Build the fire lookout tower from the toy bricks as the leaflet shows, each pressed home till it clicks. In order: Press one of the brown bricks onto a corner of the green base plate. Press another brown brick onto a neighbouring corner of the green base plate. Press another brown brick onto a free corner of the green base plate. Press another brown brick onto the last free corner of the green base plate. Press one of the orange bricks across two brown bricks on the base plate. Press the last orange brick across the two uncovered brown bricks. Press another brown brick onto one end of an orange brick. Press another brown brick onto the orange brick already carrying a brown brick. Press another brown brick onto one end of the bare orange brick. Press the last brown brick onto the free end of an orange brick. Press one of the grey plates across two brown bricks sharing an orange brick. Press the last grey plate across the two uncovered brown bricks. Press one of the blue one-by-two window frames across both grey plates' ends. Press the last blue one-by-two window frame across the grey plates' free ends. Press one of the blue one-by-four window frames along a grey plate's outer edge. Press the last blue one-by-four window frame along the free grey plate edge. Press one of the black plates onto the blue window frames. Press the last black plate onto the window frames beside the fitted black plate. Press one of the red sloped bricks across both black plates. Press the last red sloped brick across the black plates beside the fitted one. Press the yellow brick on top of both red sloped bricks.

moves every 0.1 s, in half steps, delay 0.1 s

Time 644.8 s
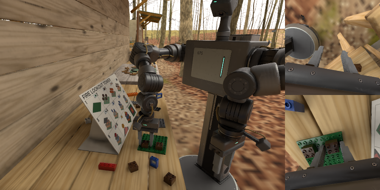C520 R502613402500600500403500523041e495517456 L564599352500600500413500451049e609506321

R501474501 L477498503494494497500
R501452507e493458513 L456496504490486493500e428476527
R504444538 L432494506487482490500e400466544
R510452575 L415492506486482491500e392470554
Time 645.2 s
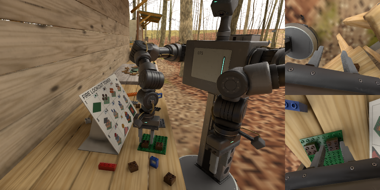C520 R502608402500600500403500523041e494513457 L560599353502600497415500447049e603505323

R514464591499500499500 L405492510486484491500e388476563
R515474586 L404494508487482490500e390476573
R513482572 L404494508487482490500e394484580
R508488554 L405496507489482492500e402502580
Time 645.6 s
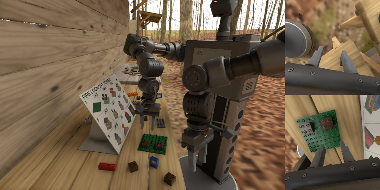C520 R504600418500600499403500523041e485505470 L542597354510599488422500437049e580499335

R506494531 L417504507489484491500e412514579
L434516504490484490500e421520579
L460530503492488491500e440518565
L483534500494492494500
